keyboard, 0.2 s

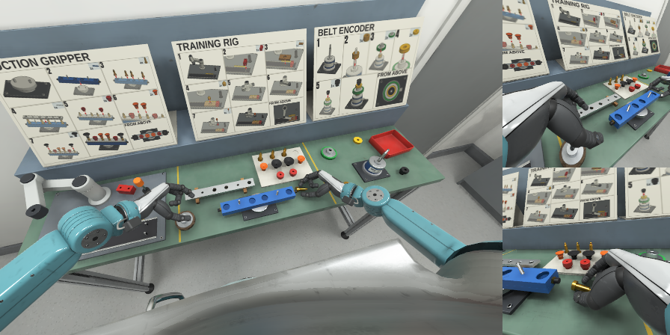R 185 600 337, -74 67 -1, -10 -10 99, 12, tips 16 28 124, 15 65 125, 7 45 71. L -178 503 227, 67 74 2, 3 0 -100, 34, tips 15 -13 125, 16 -81 126, 6 -43 74. Base. Head -14 54. Camera 615, 0 81 58, 100 0 0

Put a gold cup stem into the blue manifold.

R> a1 f2 k3 q1 l1 thumb -1 0 0 middle 0 0 1
